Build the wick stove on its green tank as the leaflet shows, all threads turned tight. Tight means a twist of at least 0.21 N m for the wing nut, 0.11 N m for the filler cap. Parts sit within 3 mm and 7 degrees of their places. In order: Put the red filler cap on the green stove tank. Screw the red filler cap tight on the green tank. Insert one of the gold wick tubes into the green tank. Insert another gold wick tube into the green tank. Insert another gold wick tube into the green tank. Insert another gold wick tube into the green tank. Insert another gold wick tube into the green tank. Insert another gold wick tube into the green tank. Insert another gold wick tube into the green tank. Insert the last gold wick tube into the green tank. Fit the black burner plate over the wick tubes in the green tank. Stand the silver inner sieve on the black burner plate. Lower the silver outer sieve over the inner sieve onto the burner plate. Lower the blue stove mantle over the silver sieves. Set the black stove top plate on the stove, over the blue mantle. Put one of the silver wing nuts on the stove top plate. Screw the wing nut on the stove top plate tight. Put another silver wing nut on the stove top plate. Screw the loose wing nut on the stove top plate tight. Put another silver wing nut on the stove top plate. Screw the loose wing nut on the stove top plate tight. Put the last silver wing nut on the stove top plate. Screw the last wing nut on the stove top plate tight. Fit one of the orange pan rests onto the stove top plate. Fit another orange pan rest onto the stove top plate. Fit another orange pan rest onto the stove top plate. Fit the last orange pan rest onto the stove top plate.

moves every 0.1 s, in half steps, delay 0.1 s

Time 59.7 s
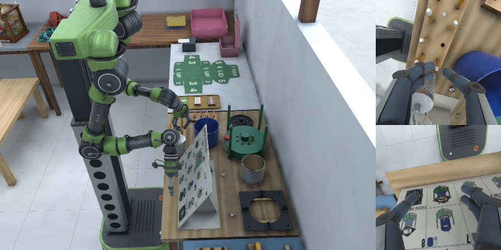C541 R471799492500600500506500600087t500447646i512552647m488552647e386748507 L480809599500600500596500527011t500515645i512487647m488486647e389748636

L500528500t500495500i500505500m500505500
L498514500500500500500t500495500i500505500m500505500
Lt500495500i500505500m500505500
L500500500t500495500i500505500m500505500
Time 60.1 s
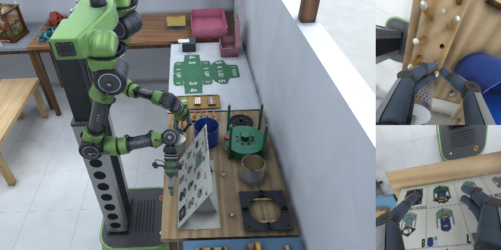C541 R471799492500600500506500600087t500447646i512552647m488552647e386748507 L481813599500600500596500527002t500510645i512491647m488491647e389748636

Lt500499499i500501499m500501499
Lt500498499i500502499m500502499
Lt500498498
L500496500t500496499i500504499m500504499
L500482500
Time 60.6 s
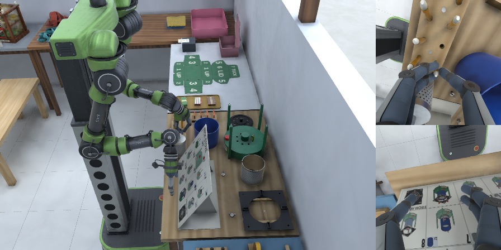C541 R471799492500600500506500600087t500447646i512552647m488552647e386748507 L481813599500600500596500527000t500508645i512493647m488492647e389748636

L498466500
L498460500
L498462500
L500476502
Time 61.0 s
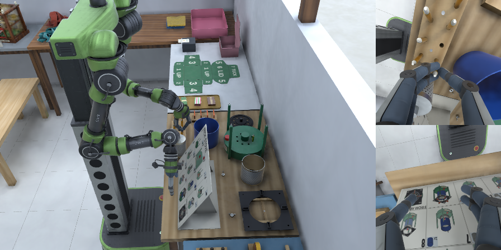C541 R471799492500600500506500600087t500447646i512552647m488552647e386748507 L481807599500600500596500527000t500507645i512495646m488494646e389748636

L500488500
hold
hold
hold
L502478500
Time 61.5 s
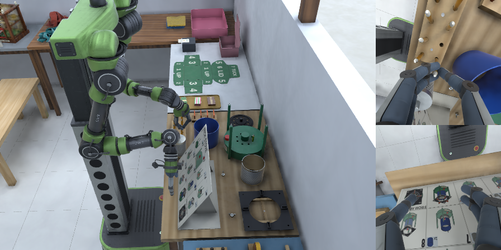C541 R471799492500600500506500600087t500447646i512552647m488552647e386748507 L481805599500600500596500527000t500507645i512495646m488494646e389748636

L504452499
L517420494500498500500
L532402490
L559400486500494500500
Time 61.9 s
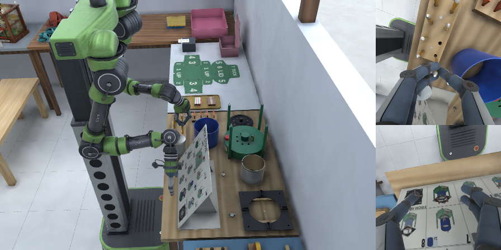C541 R471799492500600500506500600087t500447646i512552647m488552647e386748507 L482796599500600500596500527000t500507645i512495646m488494646e390749636

L582410482502494500500
L604430481502492500500
L618450481
L628470484500494500500
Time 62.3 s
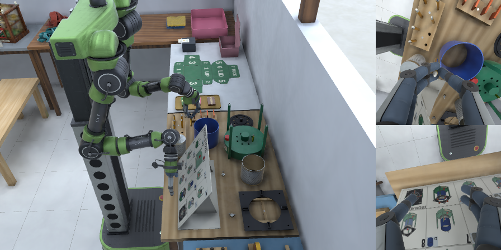C541 R471799492500600500506500600087t500447646i512552647m488552647e386748507 L497781596500600501595500531000t500507645i512495646m488494646e404754626

L631484489
L631494491500496498500
L630500493500496498500
L631504491
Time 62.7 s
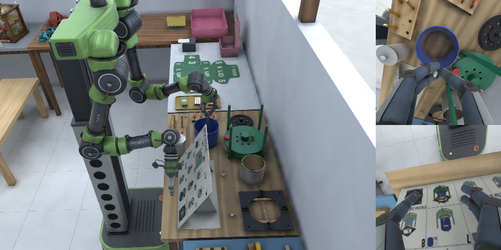C541 R471799492500600500506500600087t500447646i512552647m488552647e386748507 L523779593499600501594500534000t500507645i512495646m488494646e431755614

L630506493500496498500
L631508491
L629510491501498496500
L629512489
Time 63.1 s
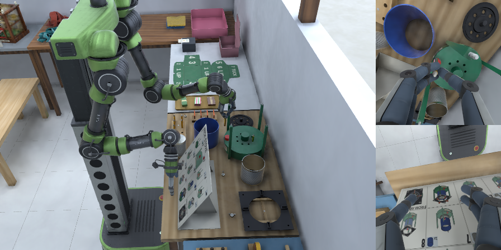C541 R472799492500600500506500600087t500447646i512552647m488552647e386748507 L546781592499600501594500535000t500507645i512495646m488495646e451750609

L627514488501498496500
L625520486
L620530483500498498500
L597546484
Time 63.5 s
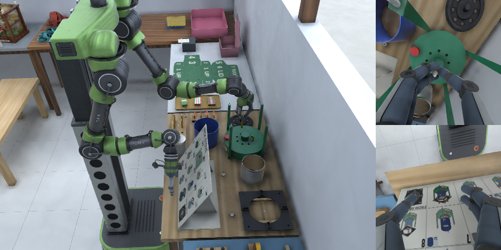C541 R471799492500600500506500600087t500447646i512552647m488552647e386748507 L569784589500600502593499536000t500507645i512495646m488495646e470740605

L568558488
L535560493
L512550498
L500530500
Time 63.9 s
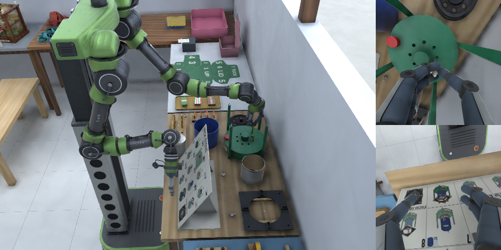C541 R472799492500600500506500600087t500447646i512552647m488552647e386748507 L578793588500600502593500536000t500507645i512495646m488495646e478734603

hold
L498504500
hold
hold
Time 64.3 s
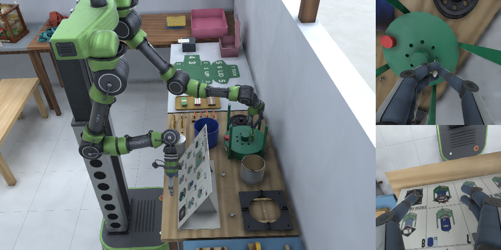C541 R471799492500600500506500600087t500447646i512552647m488552647e386748507 L578796588501600502593499536000t500507645i512495646m488495646e478734603

hold
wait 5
L498496502
hold
hold
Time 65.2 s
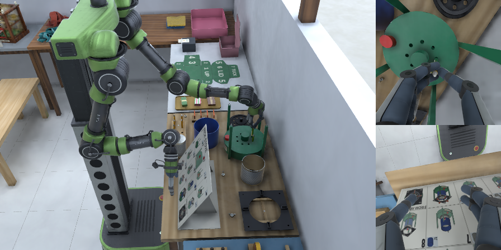C541 R471799492500600500506500600087t500447646i512552647m488552647e386748507 L578796588501600502593499536000t500507645i512495646m488495646e478734603

L496498501
hold
hold
L498500502
L498502502502498500500
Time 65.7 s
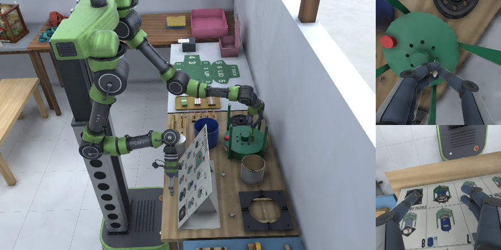C541 R471799492500600500506500600087t500447646i512552647m488552647e386748507 L578796588501600502593499536000t500507645i512495646m488495646e478734603

L498506502
L498508502
L498510502
L498510502
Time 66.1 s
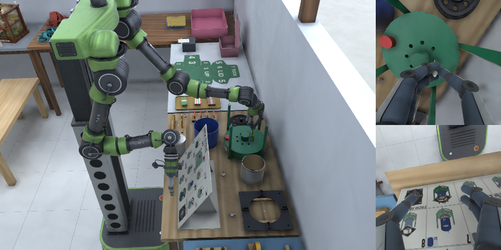C541 R471799492500600500506500600087t500447646i512552647m488552647e386748507 L578797588500600503593499537000t500507645i512495646m488495646e478734603

L498512502
L498512500
L498508500
hold
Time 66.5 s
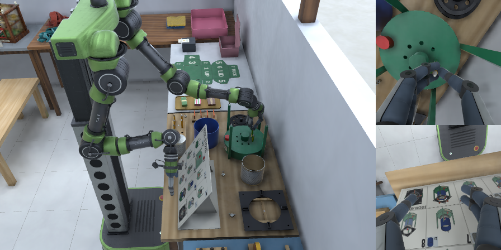C541 R471799492500600500506500600087t500447646i512552647m488552647e386748507 L578799588500600503593499537000t500507645i512495646m488495646e479734603

hold
hold
L498516502
L498534502
L498544502
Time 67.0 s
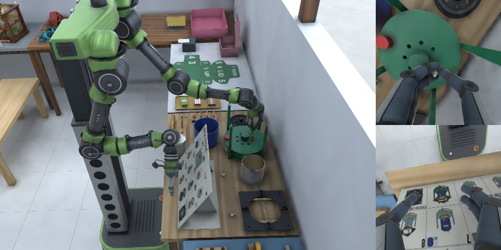C541 R471799492500600500506500600087t500447646i512552647m488552647e386748507 L578801588500600503593499537000t500507645i512495646m488495646e479733602

L498540502
Lt500501500i500499500m500499500
Lt500506500i500494500m500494500
Lt500509500i500490500m500490500
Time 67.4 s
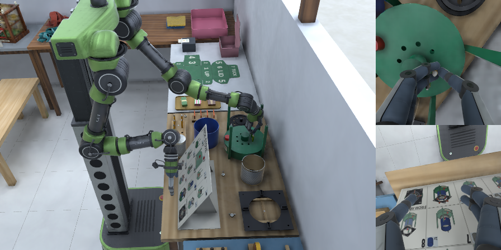C541 R472799492500600500506500600087t500447646i512552647m488552647e386748507 L578807588500600503593499537000t500507645i512494646m488494646e480732602

Lt500509500i500490500m500490500
Li500491501m500491501
L498494500i500496501m500496501
L498476500i500499500m500499500
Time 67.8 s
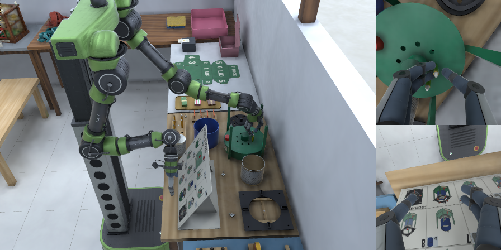C541 R471799492500600500506500600087t500447646i512552647m488552647e386748507 L578807588500600503593499537014t500516645i512485646m488485646e480732602

L496454499
L484430500
L464418499502502498500
L430426498
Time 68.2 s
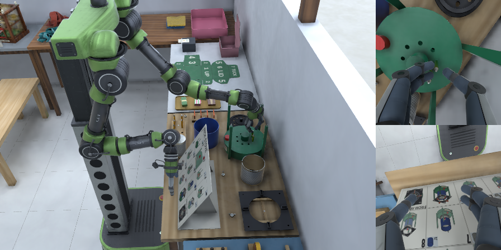C541 R472799492500600500506500600087t500447646i512552647m488552647e386748507 L577799588501600503593498537016t500517645i512484646m488484646e476736603

L399444499502504500500
L376466506502504500500
L367482513
L364496520502504500500
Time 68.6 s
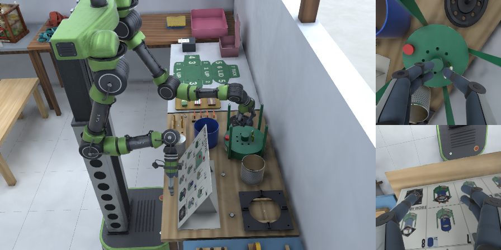C541 R471799492500600500506500600087t500447646i512552647m488552647e386748507 L560790588502600504594497535016t500517645i512484646m488484646e458747606

L365504527
L366510533500504502500
L369512539
L370514544498502502500
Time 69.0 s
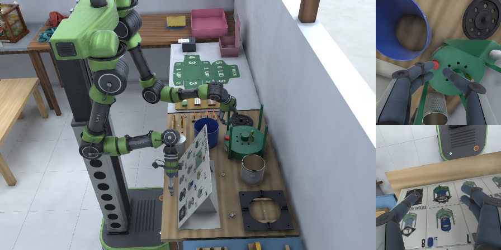C541 R471799492500600500506500600087t500447646i512552647m488552647e386748507 L537790592502600504594497533016t500517645i512484646m488484646e436754613

L374516548498504502500
L375518554
L378518557498504502500
L380518561497504504500
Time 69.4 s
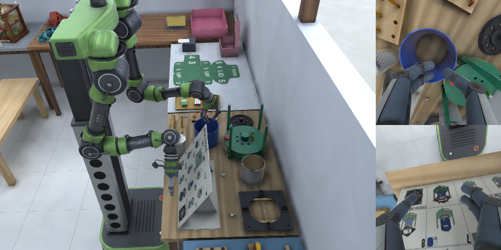C541 R471799492500600500506500600087t500447646i512552647m488552647e386748507 L515793601502600503595497531016t500517645i512484646m488484646e414755621

L382520564497504504500
L383522566498504502500
L386524564498504502500
L396526560498504502500
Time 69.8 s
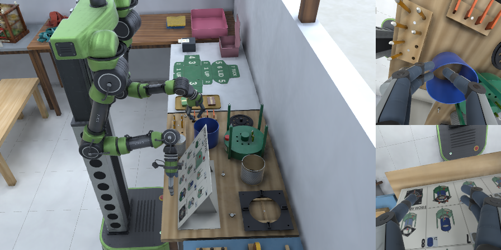C541 R471799492500600500506500600087t500447646i512552647m488552647e386748507 L494797612501600501596499529016t500517645i512484646m488484646e390750624

L412530550
L438532535
L460530522500502500500
L480520511
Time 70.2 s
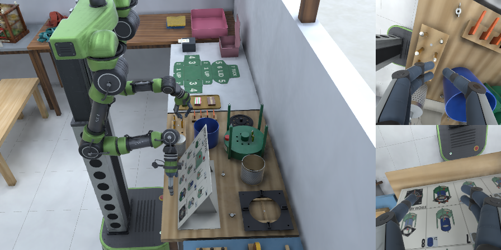C541 R471799492500600500506500600087t500447646i512552647m488552647e386748507 L480802620500600500596500528016t500517645i512484646m488484646e376745621

hold
hold
hold
hold
hold
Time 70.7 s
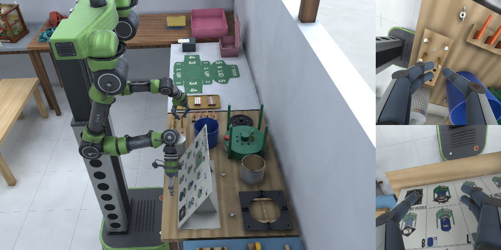C541 R471799492500600500506500600087t500447646i512552647m488552647e386748507 L478804621500600500596500527016t500517645i512484646m488484646e375744621

hold
hold
hold
L502500500
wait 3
L508518501
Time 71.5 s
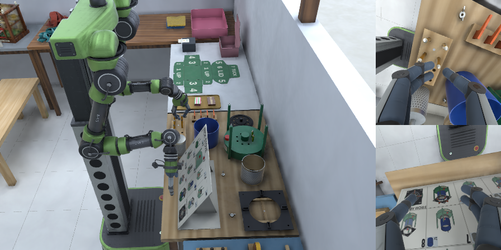C541 R471799492500600500506500600087t500447646i512552647m488552647e386748507 L479804621500600500596500527016t500517645i512484646m488484646e376744620

L514536504t500497500i500504500m500503500
L512546504t500496500m500504500
L508542503i500504500
L502528500t500496500i500505500m500504500
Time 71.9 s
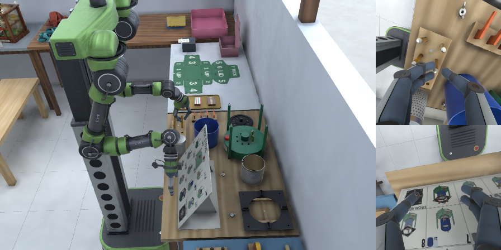C541 R471799492500600500506500600087t500447646i512552647m488552647e386748507 L480811622500600500596500527009t500514645i512487646m488487646e378745620

Lt500496500m500504500
Lt500496500i500505500m500504500
Lt500496500i500505500m500504500
Lt500496500i500505500m500504500
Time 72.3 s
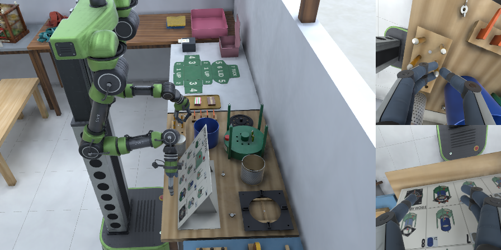C541 R471799492500600500506500600087t500447646i512552647m488552647e386748507 L480812622500600500596500527001t500510645i512492647m488491646e378745620

L500500500t500501500m500502500
Lt500498499i500502499m500502499
L500498500
L500482500t500496499i500502499m500503499
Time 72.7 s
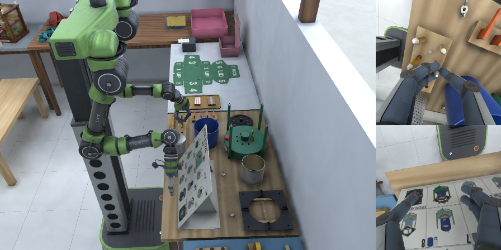C541 R471799492500600500506500600087t500447646i512552647m488552647e386748507 L480813622500600500596500527000t500509645i512495646m488492646e378745620

L500466500
L500460500
L500462500
L498476500t500497499
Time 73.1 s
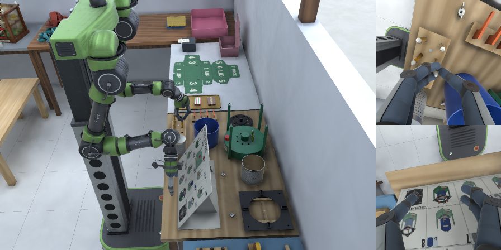C541 R471799492500600500506500600087t500447646i512552647m488552647e386748507 L481807622500600500596500527000t500508645i512496646m488492647e378745620

hold
L500496500
hold
hold
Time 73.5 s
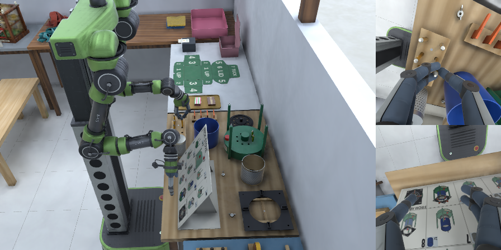C541 R471799492500600500506500600087t500447646i512552647m488552647e386748507 L480805622500600500596500527000t500507645i512495646m488492647e377745620

L500476498
L503452494
L513420482
L527402468
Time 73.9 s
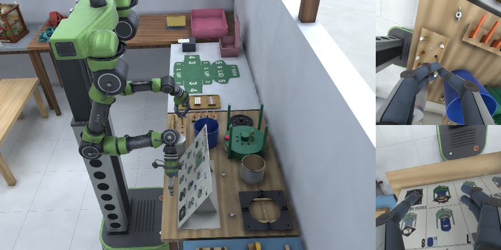C541 R471799492500600500506500600087t500447646i512552647m488552647e386748507 L481798621500600500596500527000t500507645i512495646m488492647e378745621

L550402451
L573416440
L594436435500502500500
L609452433
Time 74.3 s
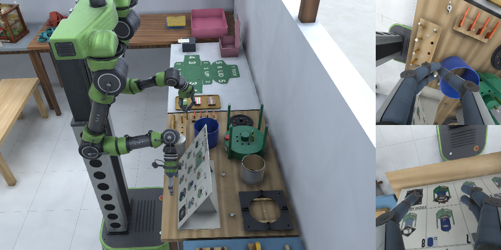C541 R471799492500600500506500600087t500447646i512552647m488552647e386748507 L490784613501600500596499527000t500507645i512495646m488492647e388750624

L617468434
L618476436498502500500
L620484439
L622490441
